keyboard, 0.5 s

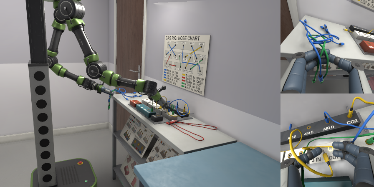R 172 420 1382, 59 72 37, 36 18 -92, 24, tips 0 -21 130, 12 20 131, -12 20 131. L -202 444 1737, 89 40 22, 32 -19 -93, 0, tips 0 4 129, 12 -2 131, -12 -3 130. Base. Camera 1334, 1 24 97, 100 -3 0

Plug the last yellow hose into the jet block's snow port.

R> a33 r11 s13 x1
